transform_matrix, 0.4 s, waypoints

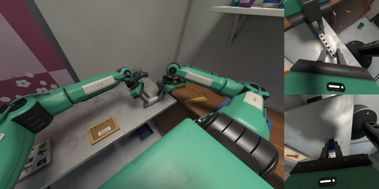R 420 -398 35, 2 33 -94, -100 5 -1, 20. L 430 -304 70, -42 -44 -79, -71 70 -1, 32. Camera 121 -50 507, 58 -40 -71, -57 -82 0
right matrix: -0.046 -0.999 0.023 0.420 -0.941 0.051 0.335 -0.398 -0.336 -0.006 -0.942 0.035; gripper: 0.020
left matrix: -0.561 -0.711 -0.423 0.430 -0.557 0.703 -0.443 -0.304 0.612 -0.013 -0.790 0.070; gripper: 0.032

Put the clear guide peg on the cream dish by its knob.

right matrix: -0.048 -0.999 0.021 0.421 -0.938 0.053 0.343 -0.399 -0.344 -0.004 -0.939 0.035; gripper: 0.000
left matrix: -0.560 -0.712 -0.425 0.429 -0.557 0.703 -0.442 -0.304 0.613 -0.011 -0.790 0.068; gripper: 0.000
